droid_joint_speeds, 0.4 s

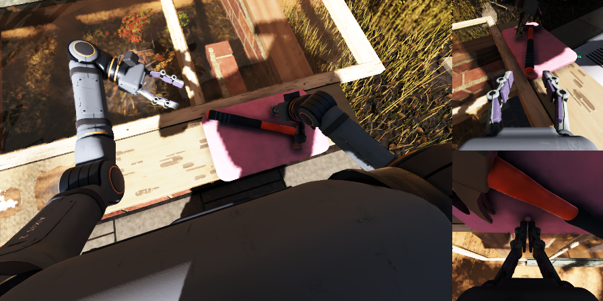R joints -24 43 127 23 -62 28, 449 -304 440, 59 0 -80, 0 100 0, 2. L joints 39 -3 61 59 -112 80, 533 5 535, -31 -81 -50, -89 43 -14, 59. Torso joints 309. Camera 109 -19 1019, 39 -12 -91, -30 -95 0

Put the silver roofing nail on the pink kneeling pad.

[0.00, 0.00, 0.00, 0.00, 0.00, 0.00, 0.84, 0.00, 0.00, 0.00, 0.00, 0.00, 0.00, 0.44, 0.000]
